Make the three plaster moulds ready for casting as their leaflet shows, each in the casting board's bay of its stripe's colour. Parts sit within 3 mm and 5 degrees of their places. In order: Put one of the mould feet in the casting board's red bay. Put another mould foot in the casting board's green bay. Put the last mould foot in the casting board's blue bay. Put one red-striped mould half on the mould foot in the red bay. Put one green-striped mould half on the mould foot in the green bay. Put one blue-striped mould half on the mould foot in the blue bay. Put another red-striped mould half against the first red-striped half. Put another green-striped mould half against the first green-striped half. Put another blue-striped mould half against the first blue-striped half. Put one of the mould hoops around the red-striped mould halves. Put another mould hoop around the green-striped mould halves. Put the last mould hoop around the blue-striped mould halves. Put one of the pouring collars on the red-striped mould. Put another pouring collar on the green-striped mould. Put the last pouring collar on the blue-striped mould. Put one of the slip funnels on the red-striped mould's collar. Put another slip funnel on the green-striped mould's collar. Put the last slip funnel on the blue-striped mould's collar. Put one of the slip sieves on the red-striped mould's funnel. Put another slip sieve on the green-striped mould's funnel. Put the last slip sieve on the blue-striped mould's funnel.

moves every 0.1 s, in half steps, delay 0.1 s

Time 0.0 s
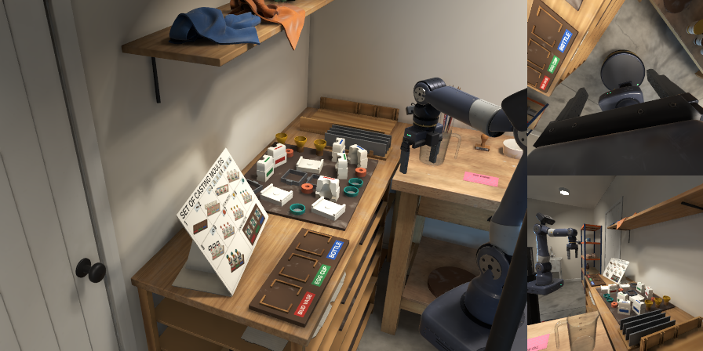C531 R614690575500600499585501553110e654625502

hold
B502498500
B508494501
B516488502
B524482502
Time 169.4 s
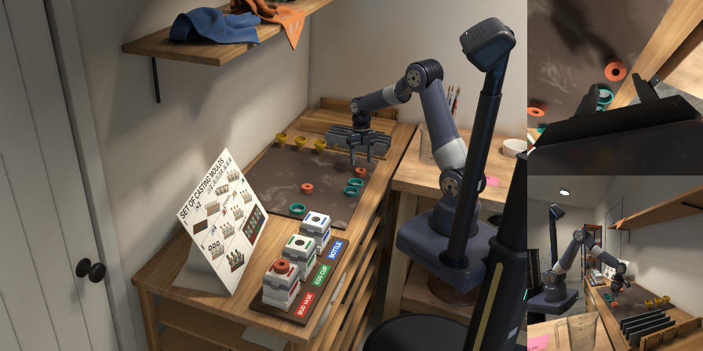C531 R597751695505598483595500530062e629644647

hold
hold
R502498500
hold
hold
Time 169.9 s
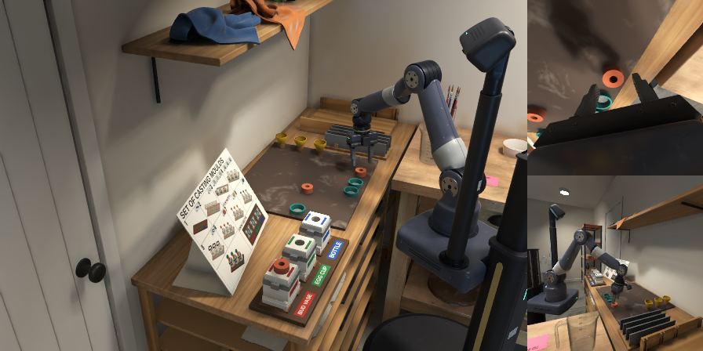C531 R597753696505598483596500529062e629645648

R502498498
R501498496
hold
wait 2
R500512492
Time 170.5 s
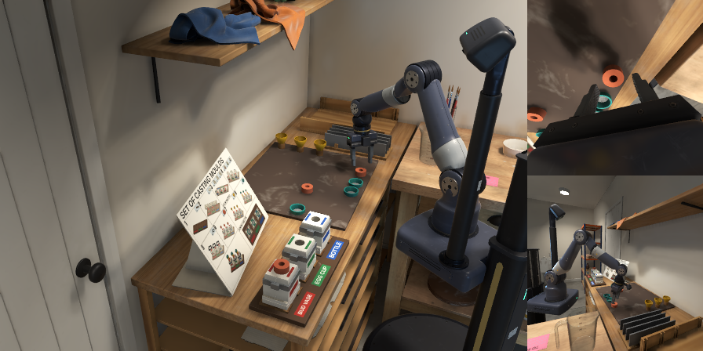C531 R597752696505598483596500529062e629645648

R497524486
R498522490
R501514496
R502520498
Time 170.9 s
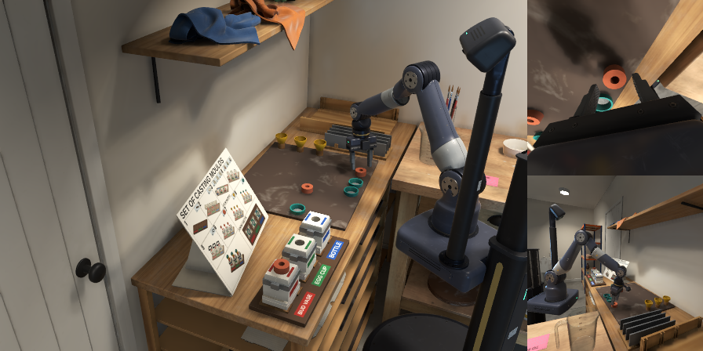C531 R597757694505598483596500529062e628646648

R502530500
R502524500
R502512500
hold
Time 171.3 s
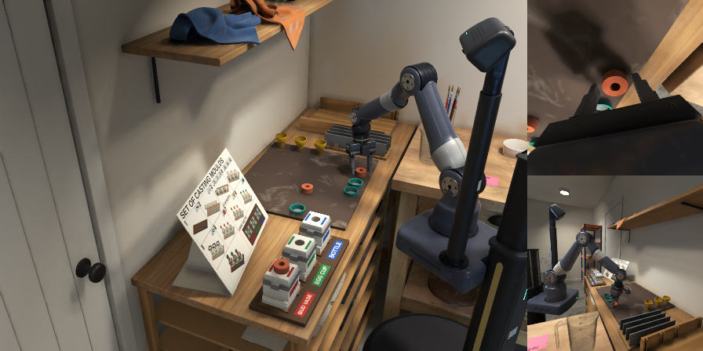C531 R597762694505598483596500529062e626648651

hold
hold
R502500498500500500460
R502500498500500500460
R502498500500500500460
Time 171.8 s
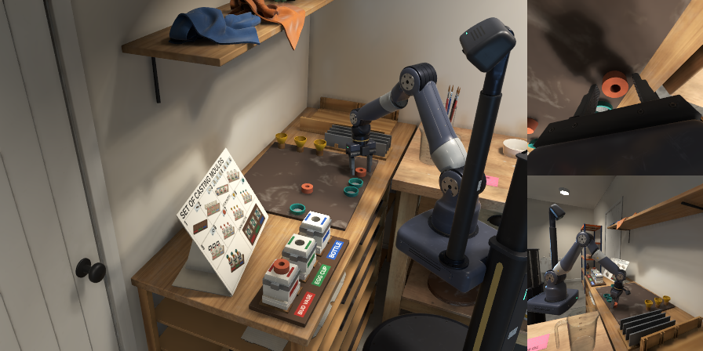C531 R597762694505598483596500529057e626648651

R502498500500500500460
R502498500500500500460
R500500500500500500490
R500500500500500502490
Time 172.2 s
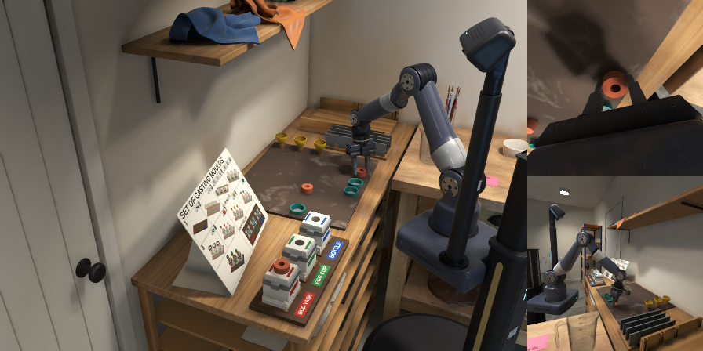C531 R597762694506598483596500529041e626648651

R502498500500500502490
hold
hold
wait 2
R498482492
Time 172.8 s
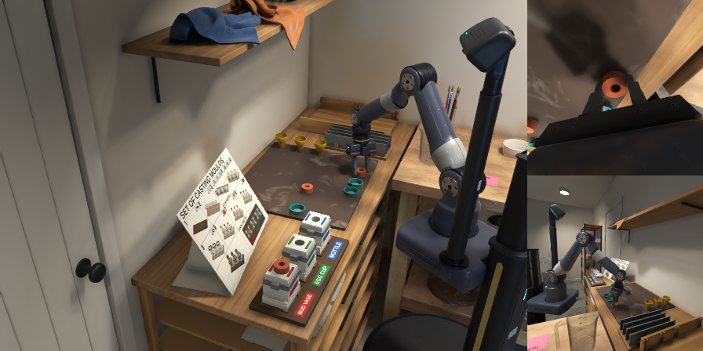C531 R597762694505598483596500529041e627648651

R492462481500498500500
R478448454500494500500
R466444428500492500500
R456446407500488500500
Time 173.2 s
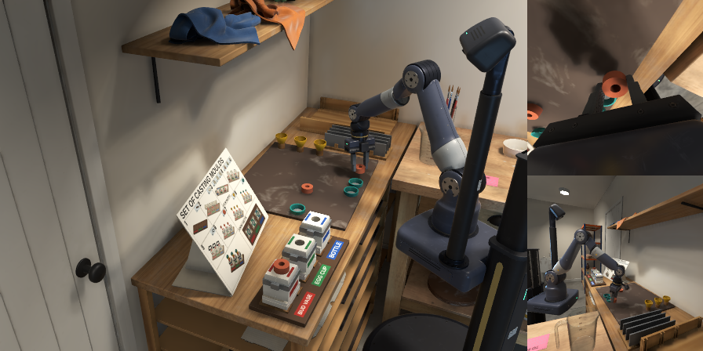C531 R592752685506599484595500533041e627642642

R449452394500486500500
R447460387500484500500
R447466385498482500500
R447470387498482500500
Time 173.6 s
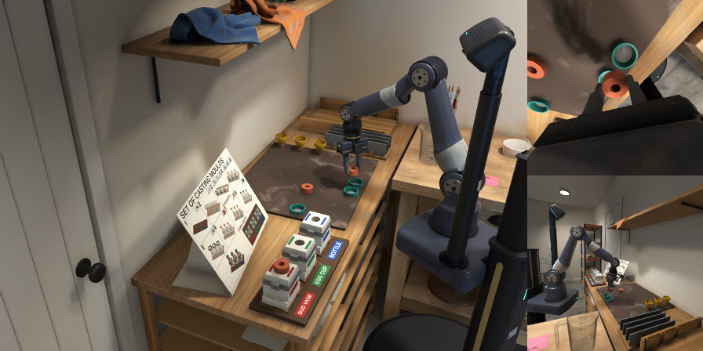C531 R581744662508599485590499544041e627635627

R445472387498480500500
R445474385498478500500
R445476385498478500500
R443476385498478500500
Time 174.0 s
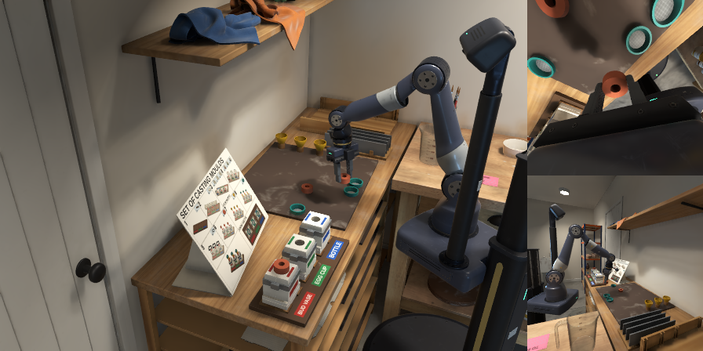C531 R567738634511599487581499559041e625633615

R445478385498476500500
R445478385498476500500
R445476387498476500500
R445476385498478500500
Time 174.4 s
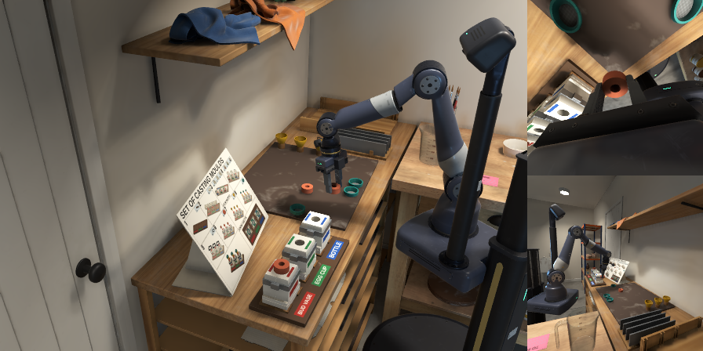C531 R556733613513598489570499571041e620634606

R445478387498478500500
R445478385498478500500
R445480387498480500500
R445482387498480500500
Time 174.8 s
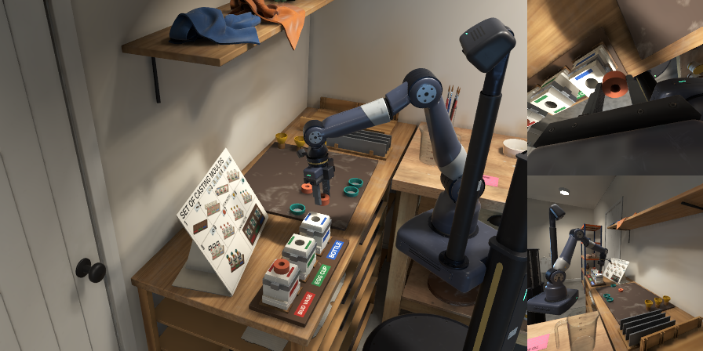C531 R544729588515598491558499582041e612638597

R445484385500482500500
R447490389500484500500
R448496392498484500500
R455506405498488500500
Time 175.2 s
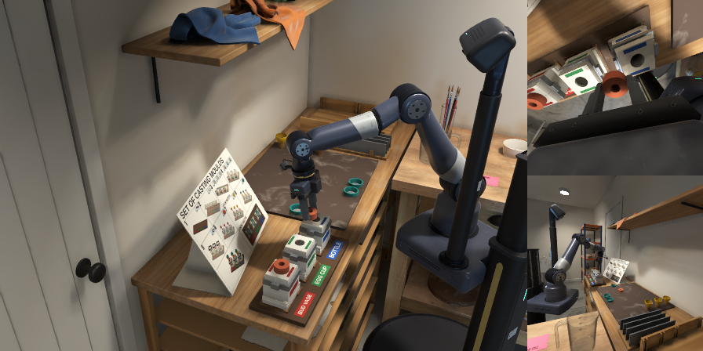C531 R532727564517598493546498589041e601647586

R465514424498492500500
R477520452498494502500
R489524476
R496514491
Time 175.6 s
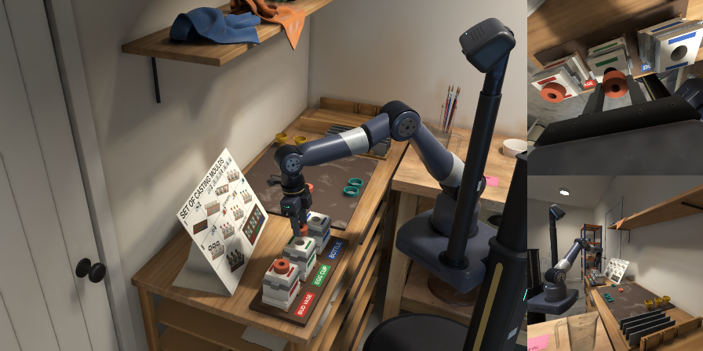C531 R526731552517598493542499591041e595654580

R500504498500500500500
hold
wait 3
R503498503
hold
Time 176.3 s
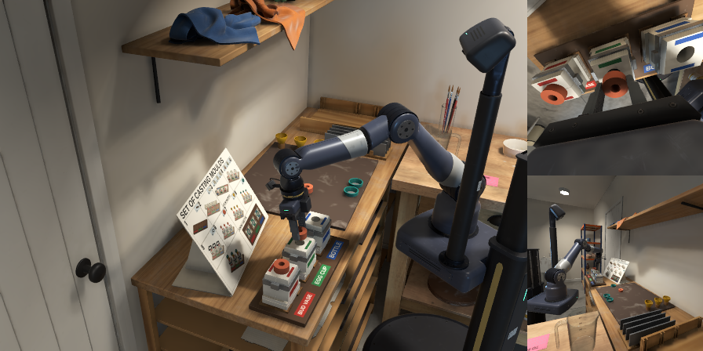C531 R525732552517598493542499591041e595655579

hold
hold
R504508501498500500500
R506516499
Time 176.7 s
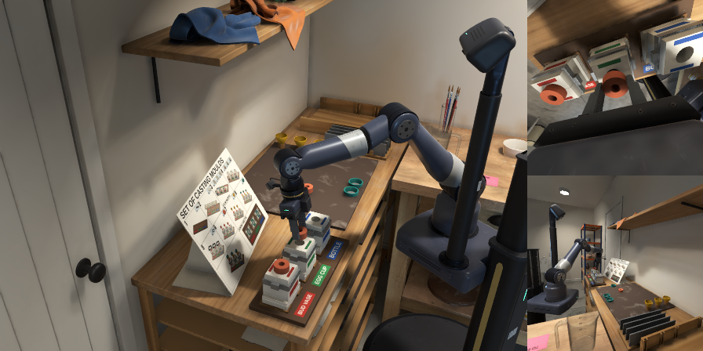C531 R526733552517598493542500591041e595655580

R504516499
R502514500
R502514502
R502516502
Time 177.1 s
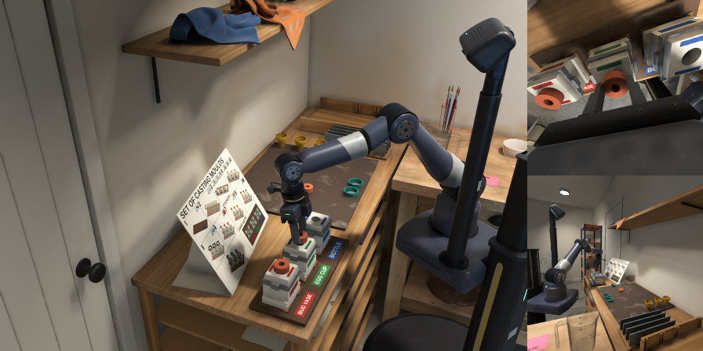C531 R526736552517598493542500591041e594655579

R502512502
hold
hold
R502500502500500500521
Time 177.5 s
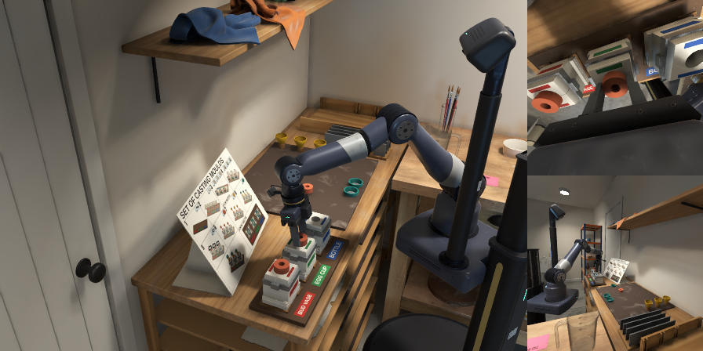C531 R526738552516598492542500591041e594655579

hold
hold
hold
hold
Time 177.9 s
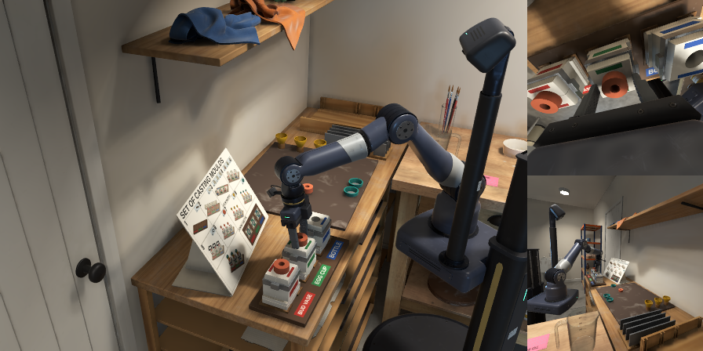C531 R526738552517598492542500591062e594655579

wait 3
R502480500
R503458503
R505436525500502502500
R507428554
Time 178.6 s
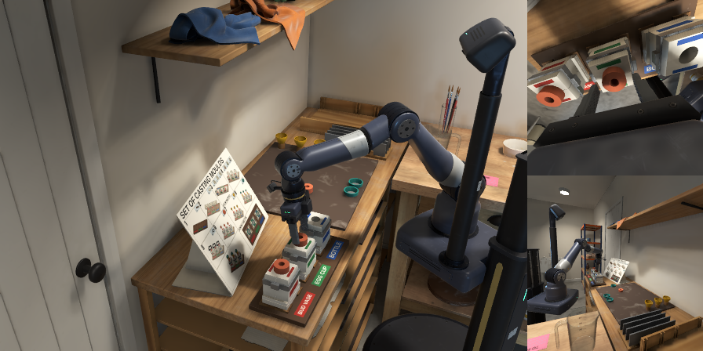C531 R526730554516598493543500590062e596653581

R513454589500504502500
R515488617501508504500
R517514627503510505500
R517524629503510505500
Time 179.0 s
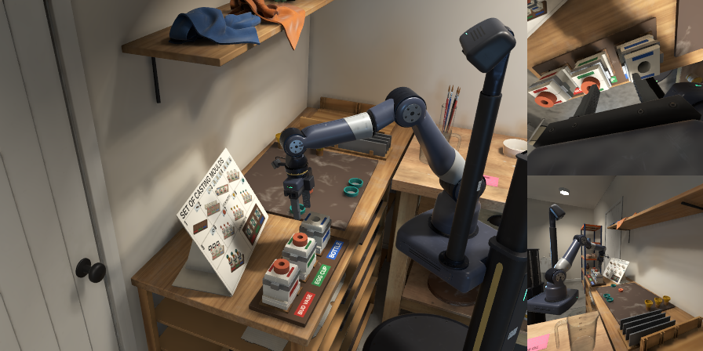C531 R529726577513599493547501588062e603645592

R517528627503510505500
R517530627505512505500
R519530627505512505500
R519532627506512507500
